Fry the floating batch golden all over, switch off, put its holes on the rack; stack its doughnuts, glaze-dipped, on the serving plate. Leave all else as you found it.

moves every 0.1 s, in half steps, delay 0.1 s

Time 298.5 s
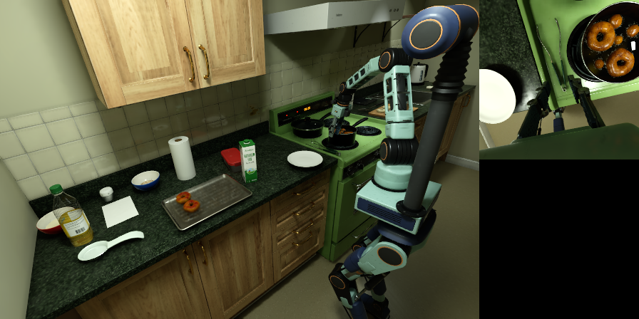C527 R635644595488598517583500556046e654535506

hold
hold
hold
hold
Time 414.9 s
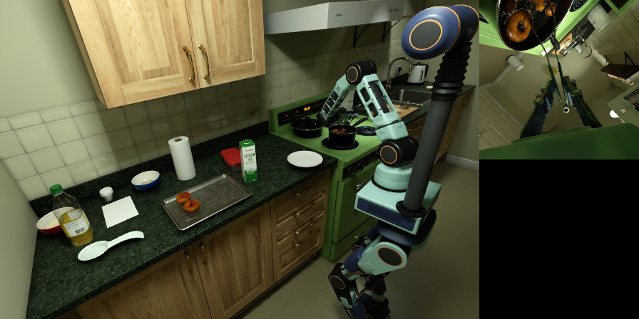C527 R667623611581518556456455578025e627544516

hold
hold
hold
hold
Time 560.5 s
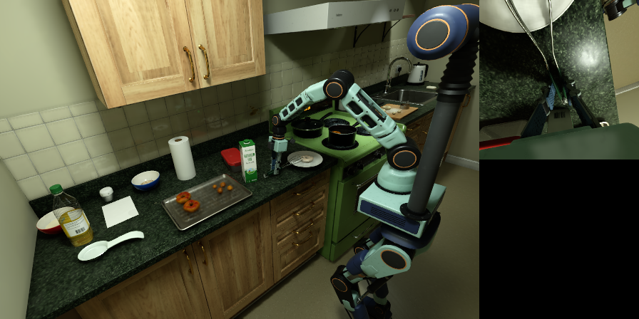C527 R534666536486599493540500409017e592548485

hold
R500496500
R500476500
R502452500502498500500
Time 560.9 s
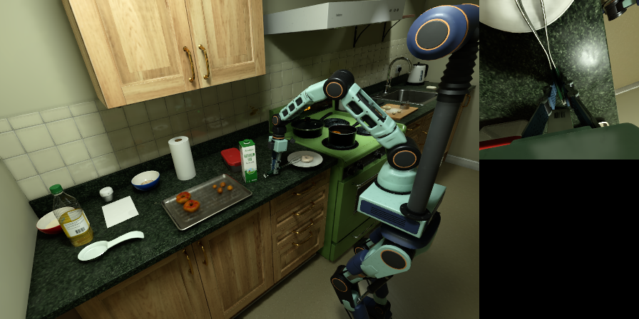C527 R534664536485599493540500409016e593548485

R515440507502488500500
R527438516500476498500
R536446524498468498500
R540454525500464498500
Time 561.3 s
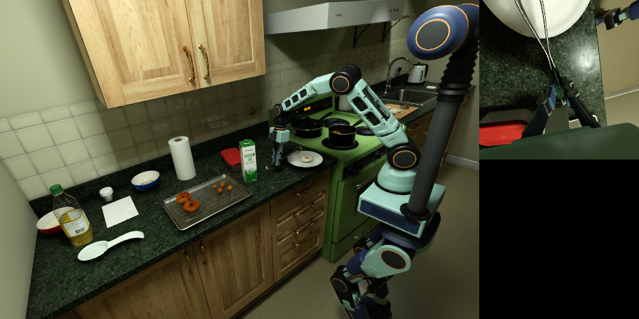C527 R539651539487599492554500416016e599543485

R544462525500462498500
R546470526500462498500
R549478531502462498500
R551484531502462498500
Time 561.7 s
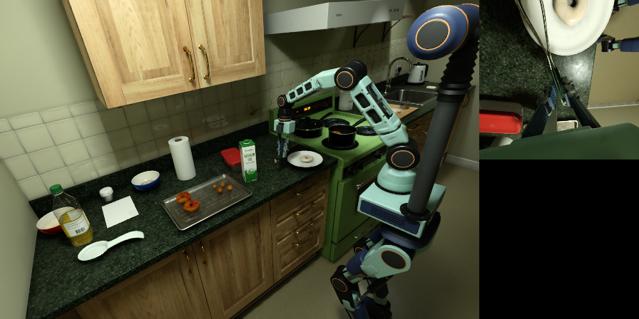C527 R549644545491599490576501435016e604540488

R553490529502462498500
R553494531504462499500
R555496532505462497500
R557496532505462497500
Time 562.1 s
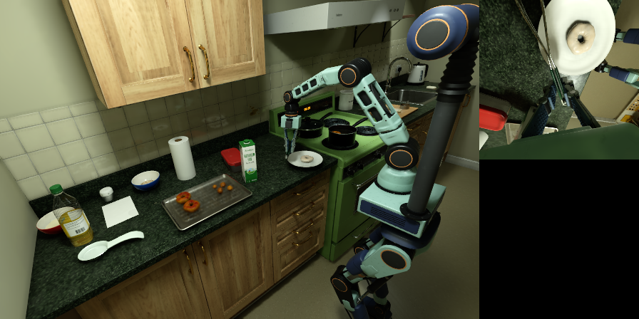C527 R561642552495599491592501460016e609539491

R555498532504462499500
R555498532504462499500
R555498532505464497500
R556498534506462499500
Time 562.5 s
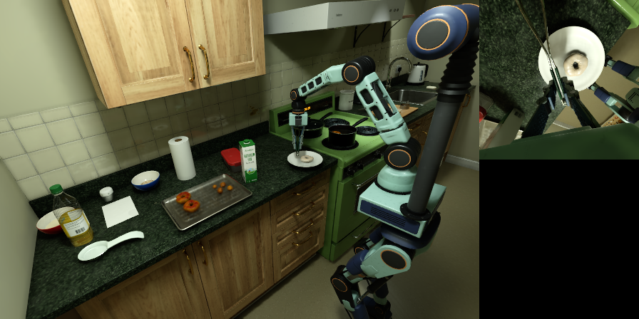C527 R573642559498600493599501488016e614538493

R557500532506462499500
R557500532508462500500
R555502532508462502500
R555500532508464502500
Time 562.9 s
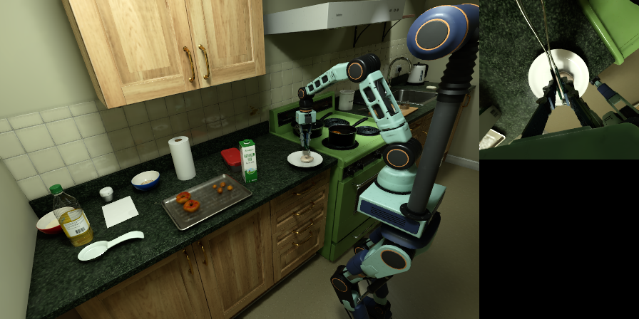C527 R585642567499600498599501517016e619536495

R557502532508464502500
R555502532508462502500
R557504530507462504500
R557504530507464504500
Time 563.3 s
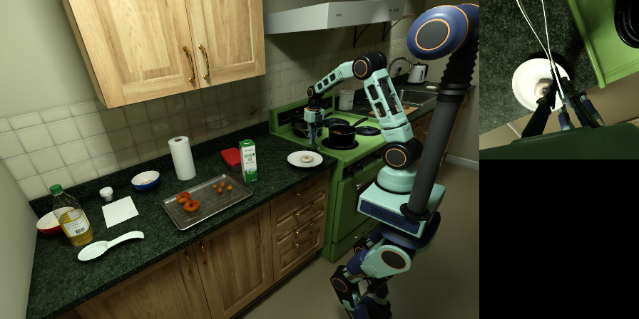C527 R598643574497600503590502544016e626535496

R557506532509464504500
R557510532509464504500
R561516531507464506500
R561520531507462506500
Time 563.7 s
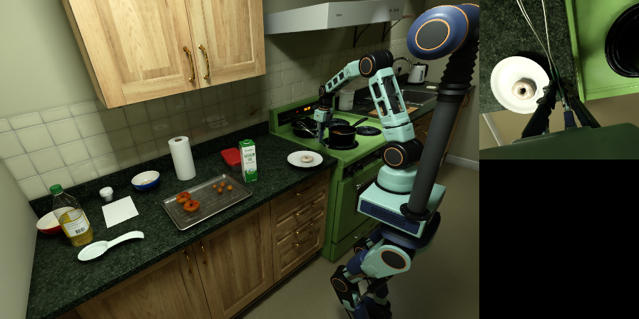C527 R610645581491599508574501567016e633535499

R564526534509462508500
R564528534509464508500
R566532534509464508500
R563536532506464509500
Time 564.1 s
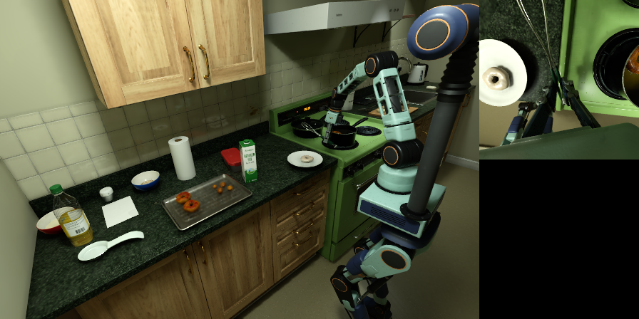C527 R624652588483598510553501585016e642538506

R557542528506468509500
R546546524505474507500
R526546514504486503500
R507542506504496503500
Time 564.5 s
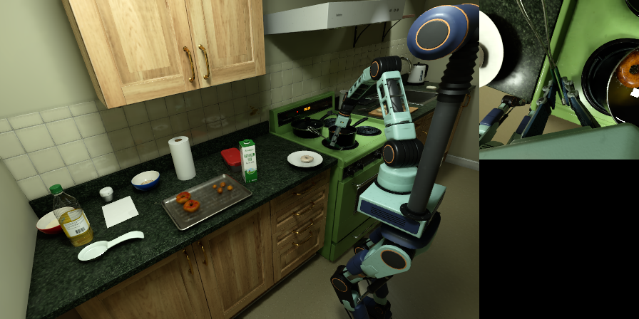C527 R634661594476597509536500593016e651544515

R496530499506500511500
R494518501508500520500
R496516501509500524500
R496518501511500527500
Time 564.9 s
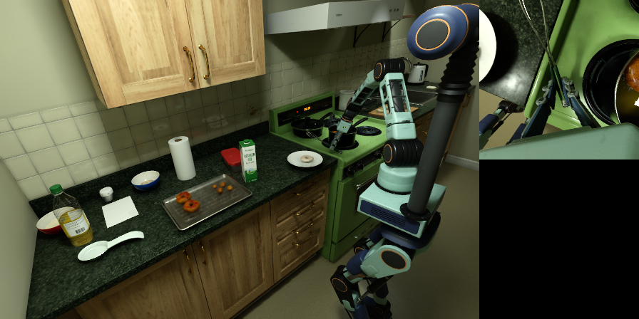C527 R633667594464592514536500593017e658546517

R496520501511500527500
R496518501509500524500
R498512502505500515500
hold
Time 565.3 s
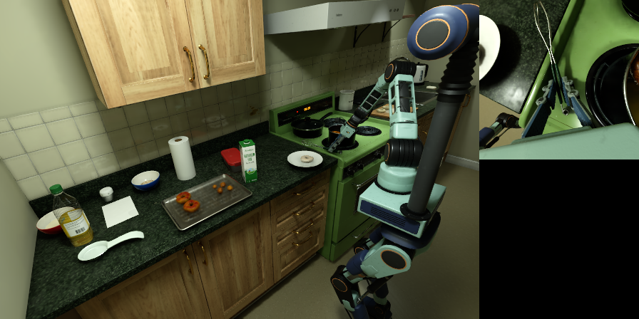C527 R633670594450584519536500593017e670550518

hold
hold
hold
R500476498
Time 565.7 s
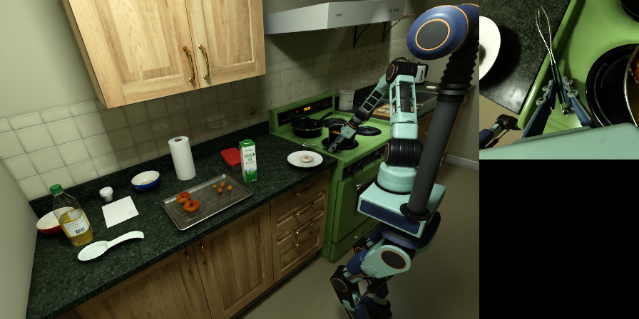C527 R633671594449584519536500593016e670550518

R500452498
R506434499501496494500
R513430499503494486500
R521432498507490477500
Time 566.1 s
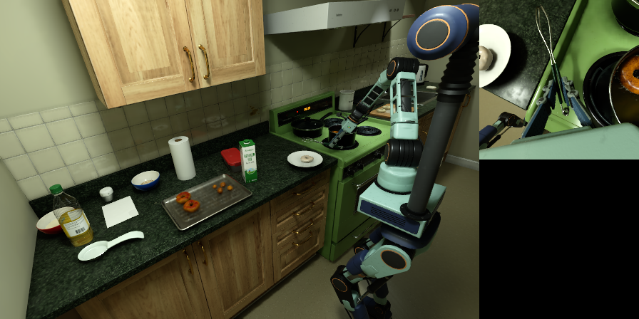C527 R634658594453586519533497594016e666543511

R525438499508486469500
R526442503509486467500
R525442507509488467500
R524440511509488467500
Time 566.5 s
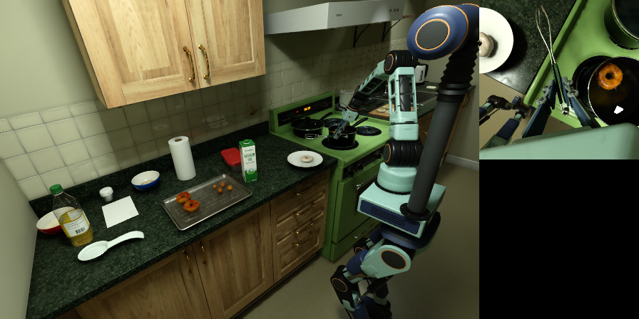C527 R640645594472594522522484596016e657535503

R523438515509486467500
R521440517507486467500
R519442518509488467500
R517442518509488465500
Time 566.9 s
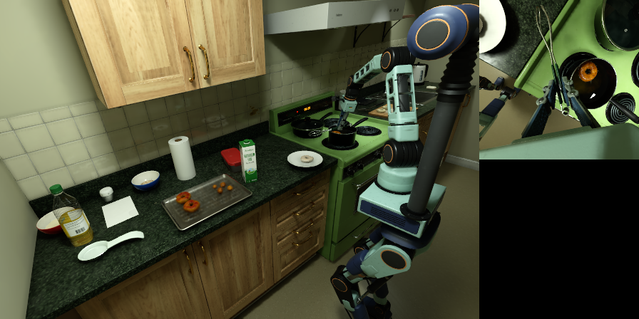C527 R644631598494596527506474596016e650532497

R516442520509486465500
R514442523509486467500
R511444525511488468500
R510448522511488468500
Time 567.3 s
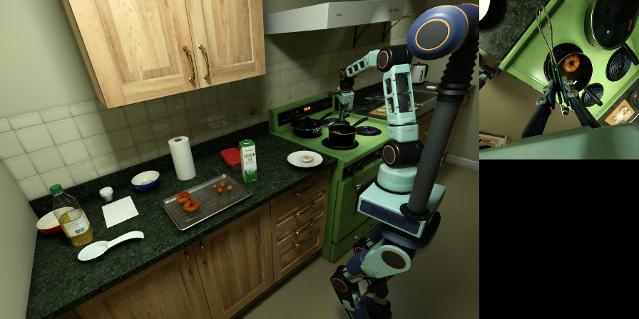C527 R647618603516593534489467594016e645531494

R508450522509488467500
R505454524509488467500
R503458523509488465500
R501460523511486466500
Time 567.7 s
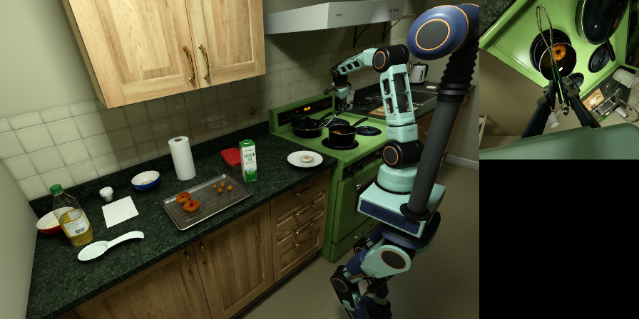C527 R649608608535584543472466590016e640531493

R500462520511486468500
R501466516509488467500
R497470516509488467500
R495476515509486467500
